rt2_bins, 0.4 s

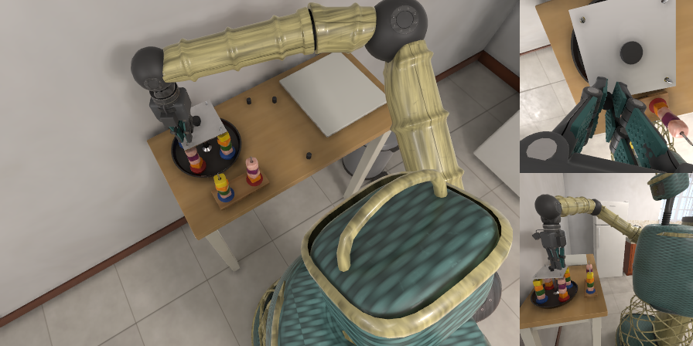R 567 296 196, 0 -1 -100, -22 -98 1, 10. Base. Camera 50 148 905, 44 -3 -90, -19 -98 -6

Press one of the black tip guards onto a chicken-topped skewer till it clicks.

0 123 133 122 128 128 128 255 128 128 128
